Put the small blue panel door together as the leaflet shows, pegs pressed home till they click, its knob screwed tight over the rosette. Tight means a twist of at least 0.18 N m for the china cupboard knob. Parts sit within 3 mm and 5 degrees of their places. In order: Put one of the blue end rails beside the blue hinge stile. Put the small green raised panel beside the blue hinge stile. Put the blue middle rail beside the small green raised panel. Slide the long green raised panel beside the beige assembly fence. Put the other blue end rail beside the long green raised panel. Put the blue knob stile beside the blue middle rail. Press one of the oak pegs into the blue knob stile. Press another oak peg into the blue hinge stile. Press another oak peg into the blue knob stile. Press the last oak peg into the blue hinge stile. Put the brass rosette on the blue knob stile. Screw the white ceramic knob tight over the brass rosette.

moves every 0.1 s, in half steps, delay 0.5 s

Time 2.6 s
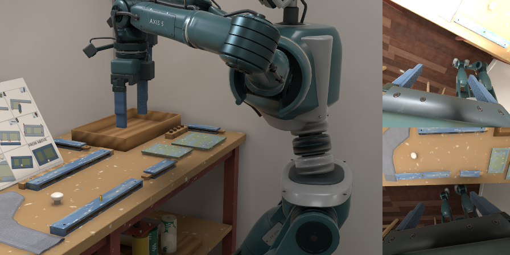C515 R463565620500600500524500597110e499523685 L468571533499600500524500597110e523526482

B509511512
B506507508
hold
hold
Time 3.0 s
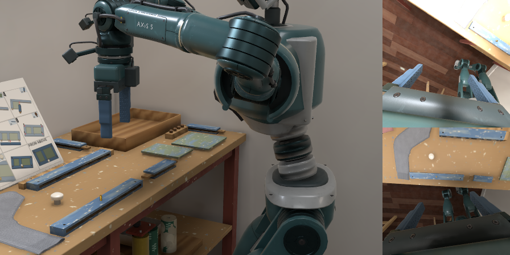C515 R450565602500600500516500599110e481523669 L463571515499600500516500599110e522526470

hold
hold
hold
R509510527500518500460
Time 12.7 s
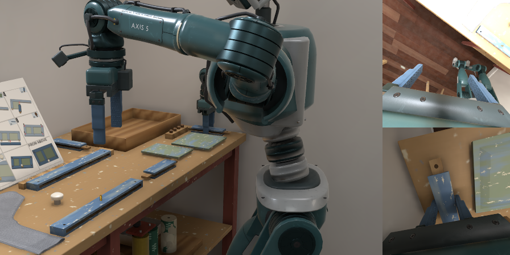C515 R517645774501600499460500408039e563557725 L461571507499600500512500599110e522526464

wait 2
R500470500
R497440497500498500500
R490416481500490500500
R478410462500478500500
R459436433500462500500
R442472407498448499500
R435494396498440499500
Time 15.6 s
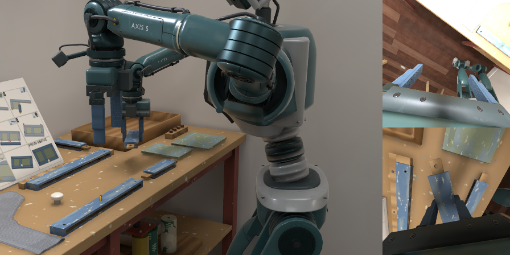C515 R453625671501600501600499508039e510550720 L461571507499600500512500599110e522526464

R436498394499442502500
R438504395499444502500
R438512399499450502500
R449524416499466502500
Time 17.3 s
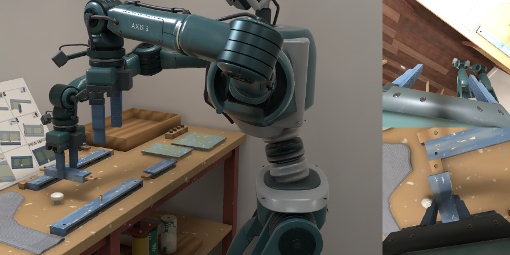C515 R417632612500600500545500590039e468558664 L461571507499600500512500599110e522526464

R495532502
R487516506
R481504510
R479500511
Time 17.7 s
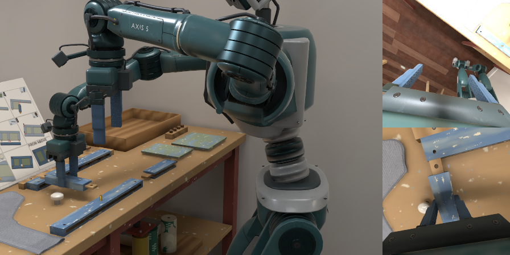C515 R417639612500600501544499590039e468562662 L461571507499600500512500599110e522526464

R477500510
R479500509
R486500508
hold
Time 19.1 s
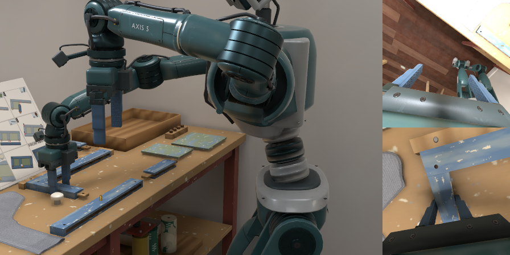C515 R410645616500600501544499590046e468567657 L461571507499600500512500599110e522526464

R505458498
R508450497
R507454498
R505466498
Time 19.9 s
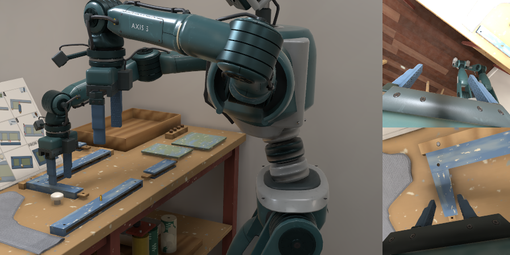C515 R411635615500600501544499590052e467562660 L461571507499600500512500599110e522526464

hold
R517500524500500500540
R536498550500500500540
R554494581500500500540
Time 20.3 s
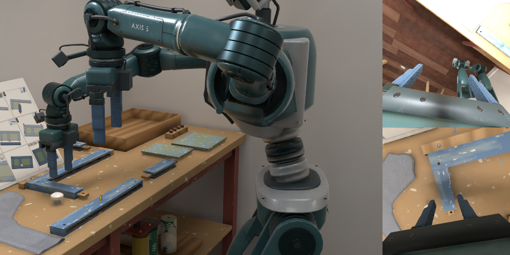C515 R412631615500600501544499590052e467559661 L461571507499600500512500599110e522526464

R568494595500500500540
R574492603500500500539e553474619
R574492603e561476609
R576492604e568482601
R576494604501502498500
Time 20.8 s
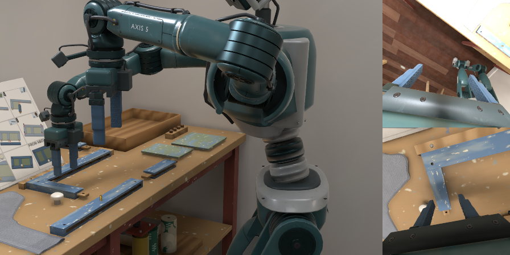C515 R416631620500600501544499590062e469558669 L461571507500600500512500599110e522526464

R576494604
R576494604
R575494606
R575494606
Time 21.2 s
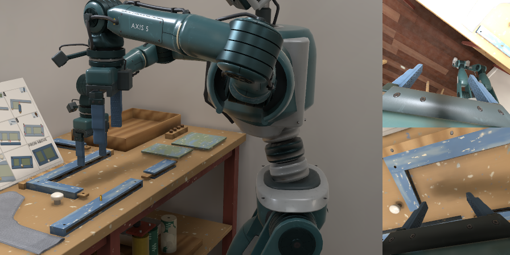C515 R431629641499600501544500590098e480553694 L461571507499600500512500599110e522526464

R574492603
R574492602
R574496603
R573500601501502498500
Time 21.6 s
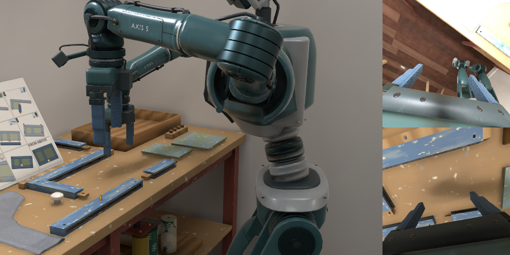C515 R448627663499600501545500589110e499551713 L461571507499600500512500599110e522526464

R561506586
R548510566
R532510545
R520508527
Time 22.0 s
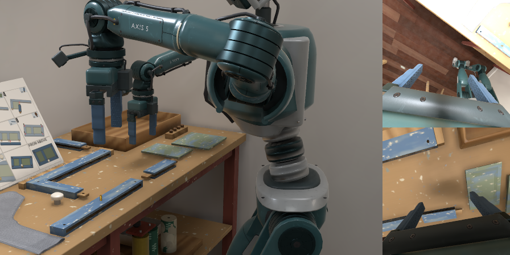C515 R464626685500600500545500589110e524551725 L461571507499600500512500599110e522526464

R508504512
hold
hold
R500516500
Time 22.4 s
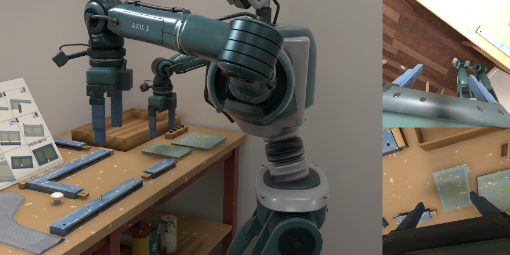C515 R478627704500600500545500589110e546553728 L461571507499600500512500599110e522526464

R500534500
R500548500498500499500
R500552500
R500548500
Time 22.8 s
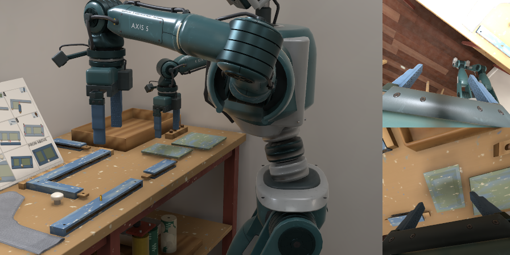C515 R480628707500600501545499589110e550553728 L461571507499600500512500599110e522526464

R500536500
R500526500
R500520500
R500514500
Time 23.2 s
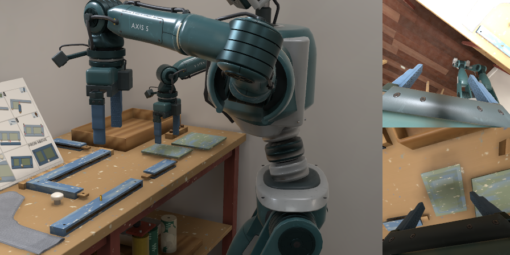C515 R480634707501600500545500589110e547554728 L461571507499600500512500599110e522526464

R500508500
hold
hold
R500500500
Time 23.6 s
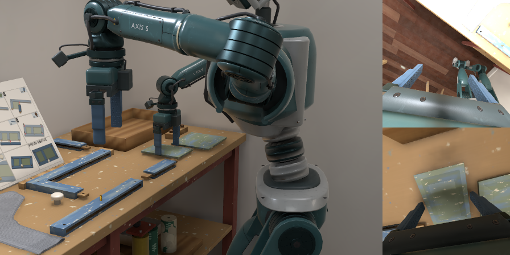C515 R481642707501600500545500589110e544555728 L461571507499600500512500599110e522526464

hold
R500500500500500500460
R500500500500500500460
R500500500500500500460
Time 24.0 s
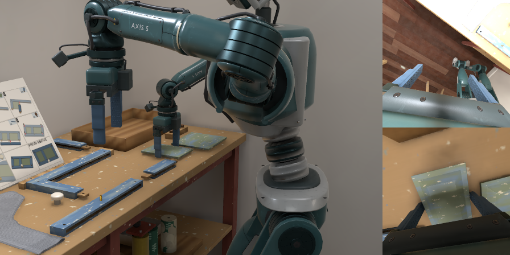C515 R480644707501600500545500589110e543555728 L461571507499600500512500599110e522526464

R500500500500500500490
R500500500500500500490
R500500500500500500490
hold
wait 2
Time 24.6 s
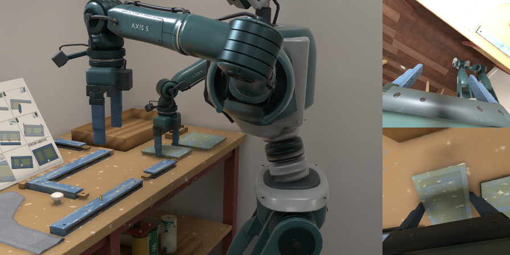C515 R481645707501600500545500589104e543555728 L461571507499600500512500599110e522526464

hold
R500472500
R499440497
R489414485
R474408467
R453436439e447488499 Le500500500
R437472413500498500500e404486493
R428492404e382484483
R427500401
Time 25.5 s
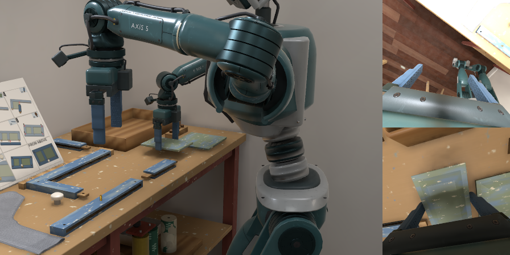C515 R480636707500600500546500589104e546554728 L461571507499600500512500599110e522526464

R426500403
R429500402
R427498401
R427498401e395498434
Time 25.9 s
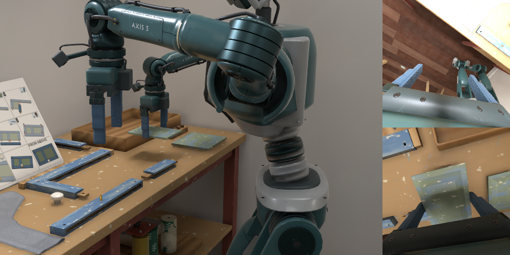C515 R469625692501600500545499589104e535552728 L461571507499600500512500599110e522526464

R428500404e402496426
R428500404
R428506404499498502500
R431512407
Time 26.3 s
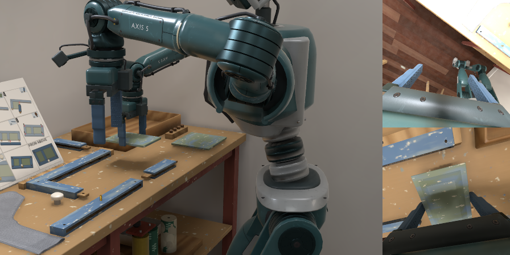C515 R453625671501600500545499589104e510550720 L461571507499600500512500599110e522526464

R442522422
R456528442
R471524465
R483514483
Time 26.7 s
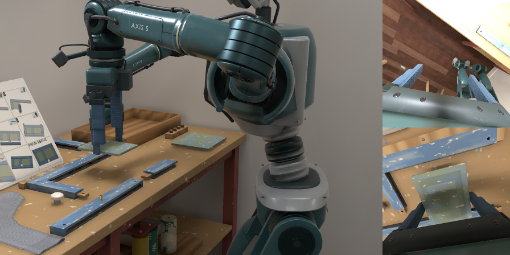C515 R437625650501600500545499589104e488550704 L461571507499600500512500599110e522526464

R492506493
hold
hold
hold
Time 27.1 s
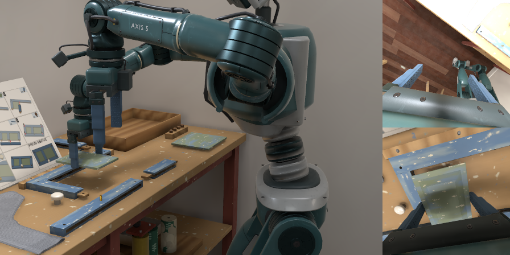C515 R425630635501600500544499590104e476554687 L461571507499600500512500599110e522526464

hold
hold
R499500502
hold
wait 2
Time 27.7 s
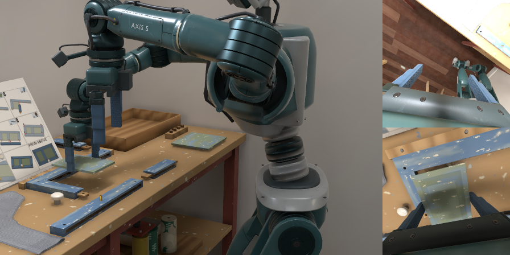C515 R424631633500600500544500590104e474556684 L461571507499600500512500599110e522526464

R500514500
R500532500
R500544500
R500546500502502501500
R500540500
R497532501500500500500
R492518505
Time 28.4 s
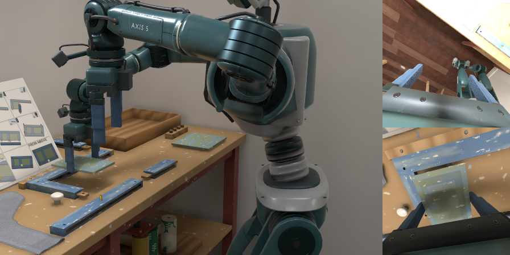C515 R423633633500600500544500590104e474556684 L461571507499600500512500599110e522526464

R486508508
R485500505
R490500505
hold
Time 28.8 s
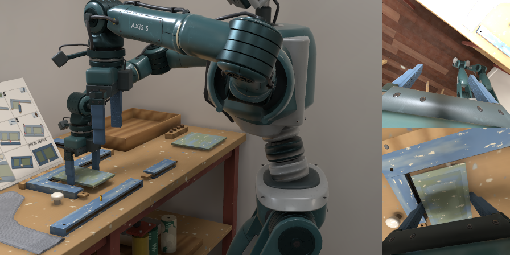C515 R423642633500600501545499589104e474561682 L461571507499600500512500599110e522526464

R497500501
hold
hold
hold
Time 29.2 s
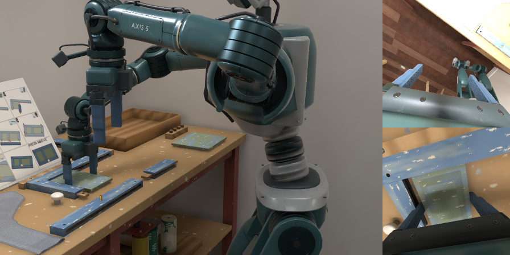C515 R421645634500600501545499589104e473563681 L461571507499600500512500599110e522526464

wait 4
R500502500500500500510
hold
hold
hold
R500498500499500502500
R500494500494500504500
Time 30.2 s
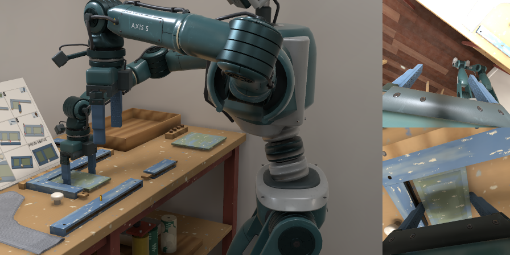C515 R420645635500600501545499589104e473563680 L461571507499600500512500599110e522526464

R500492500487500506500
R500490500482500508500
R500488500479500511500
R500488500479500511500
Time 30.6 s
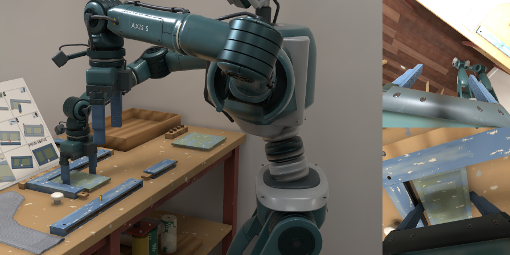C515 R420645635500600500545500589110e473563680 L461571507499600500512500599110e522526464

R498490495484500507500
R493496484492500503500
R490500477
R487500473
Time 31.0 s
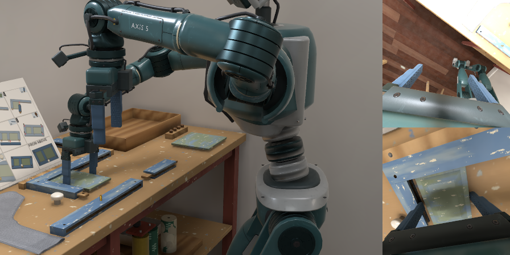C515 R420643635495599490544511589110e476563685 L461571507499600500512500599110e522526464

R490500481
R495500492
R500490500503500499500
R502472505506500496500
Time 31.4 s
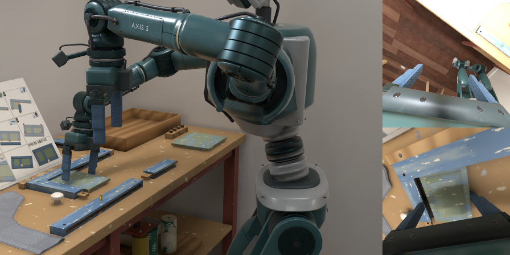C515 R419641633490598481544522587110e479564691 L461571507499600500512500599110e522526464

R504458506514500492500
R504452506524500488500e478456468
R502456505527500487500
R501468503521500491500
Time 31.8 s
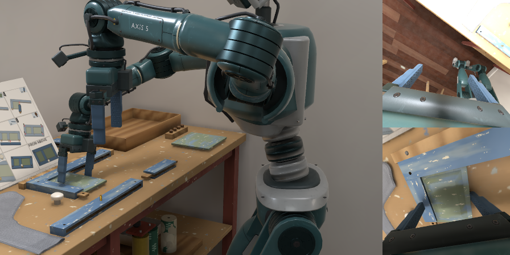C515 R418641630490598481544521587110e477565687 L461571507499600500512500599110e522526464

R501484503510500495500
hold
R500498500
hold
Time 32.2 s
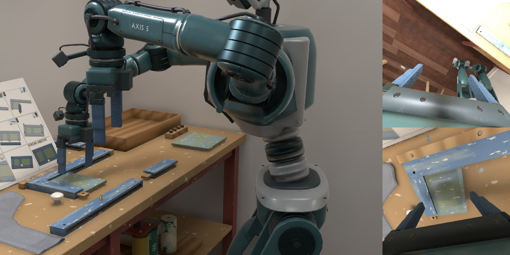C515 R418632631497600494545507589110e474558684 L461571507499600500512500599110e522526464

hold
R521500517500518500460
R548498536500536500460
R573494556500554500460
R590492567500568500460
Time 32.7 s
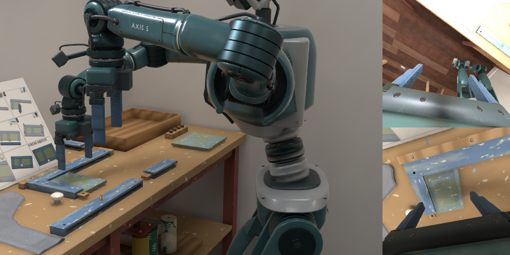C515 R418629631500600501545499589110e472555680 L461571507499600500512500599110e522526464

R599494570500574500460
R599494570501574498463
R599492572499574497500
R600492573499574497500
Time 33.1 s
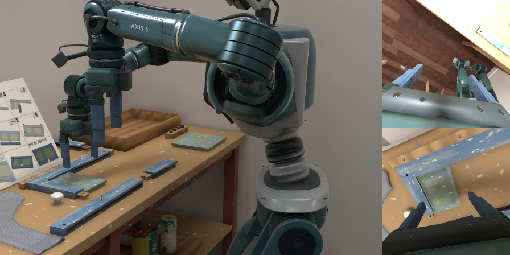C515 R424629635500600501556499583099e475553685 L461571507500600500512500599110e522526464

R600494573501574498500e599494570
R599494572501574498500e608494563
R599496572500570500500
R597500572500564500500
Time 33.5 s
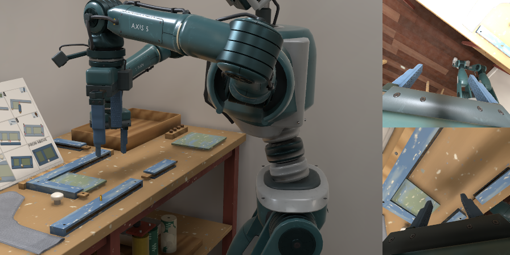C515 R444627649500600501590500543063e489550705 L461571507499600500512500599110e522527464

R584506560501546498500
R564510546501526498500
R542510531501512498500
R525508518501506498500
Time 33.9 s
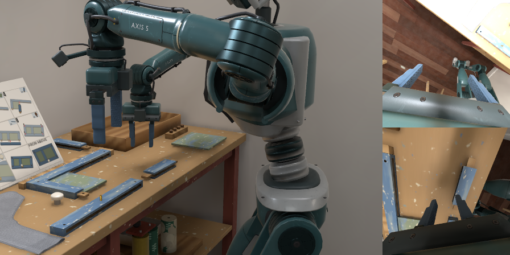C515 R466625665500600500599500489044e511549720 L461571507499600500512500599110e522526464

R512504509
hold
hold
hold
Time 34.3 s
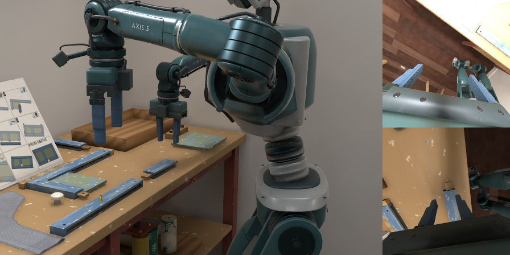C515 R484626677500600500589500455044e536552728 L461571507499600500512500599110e522526464

R499522502
R499544502
R499560502
R500564500
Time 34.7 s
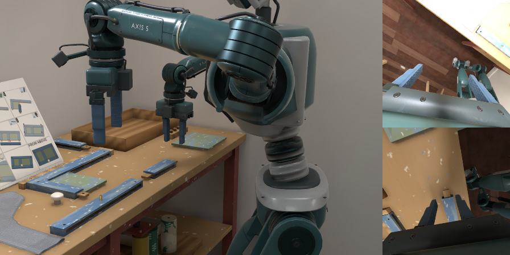C515 R487627680501600500588500453044e541553728 L461571507499600500512500599110e522526464

R500552500
R500536500499500502500
R500522500
R500512500
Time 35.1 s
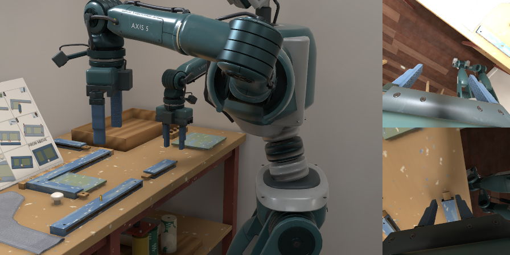C515 R487633680501600500588499453044e539553728 L461571507499600500512500599110e522526464

hold
hold
hold
R500500500500500500460
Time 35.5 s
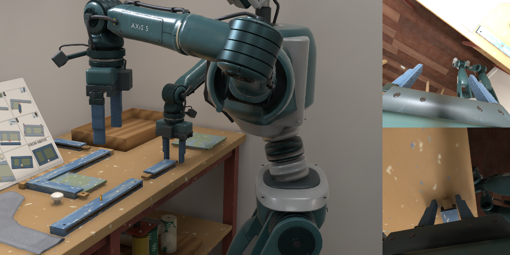C515 R487644680500600500588500453044e535555727 L461571507499600500512500599110e522526464

R500500500500500500460
R500500500500500500460
R500500500500500500467
hold
hold
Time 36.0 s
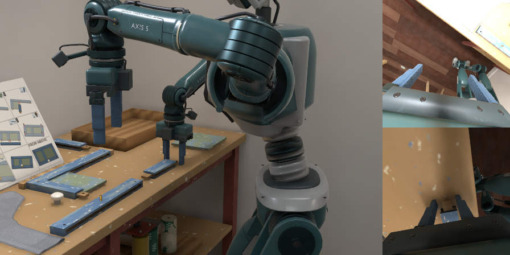C515 R487645680500600500588500453044e534556727 L461571507499600500512500599110e522526464

hold
hold
R500474500
R499444497500502500500
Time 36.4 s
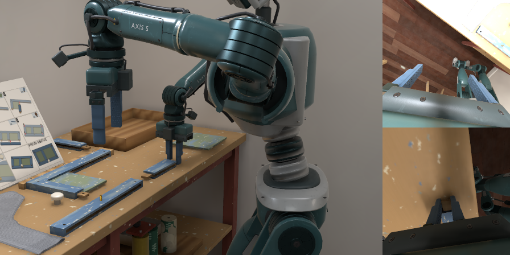C515 R487645680500600500588500453021e534556727 L461571507499600500512500599110e522526464

R492418488500514500500
R480410473500530500500
R461436451500554500500e435482492
R446468430501578498500e395480479
R438490421500590500500e376488465
R438498416499592502500e387496461
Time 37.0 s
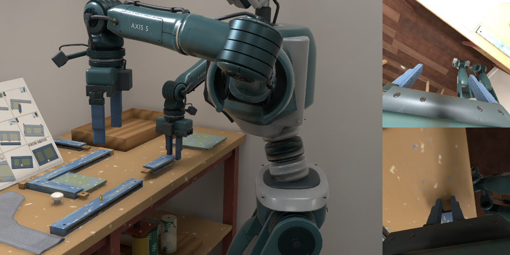C515 R487639680500600500588500452021e537555728 L461571507499600500512500599110e522526464

R440500417499592502500e393500450
R437500418497590501500e403502445
R436508415497586501500e407510436
R436516415499580502500e415516431
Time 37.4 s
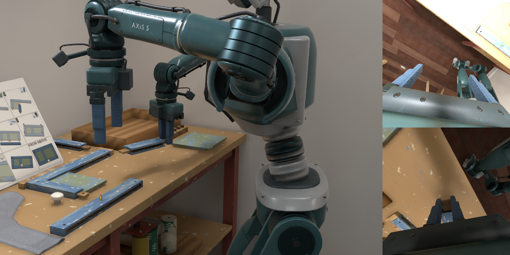C515 R479625670500600501563500422021e525551726 L461571507499600500512500599110e522526464

R446524428499556502500e431516435
R459526446499530502500
R474522467499514502500
R486514482499506502500
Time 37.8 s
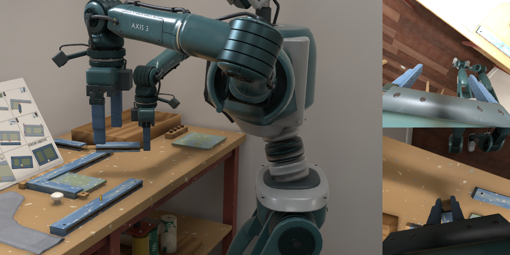C515 R466625652501600501500501400021e501551715 L461571507499600500512500599110e522526464

R492506493
hold
R500500500
hold
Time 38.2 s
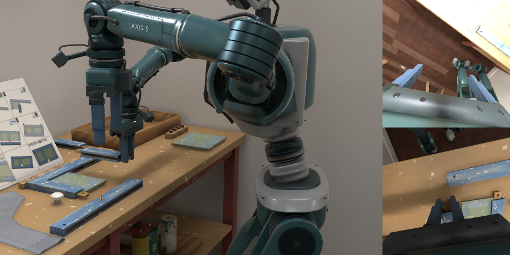C515 R454630637501600501458501409021e485554701 L461571507499600500512500599110e522526464

R500504500
R500520500499502497500
R499536502498502495500
R501546503498500495500
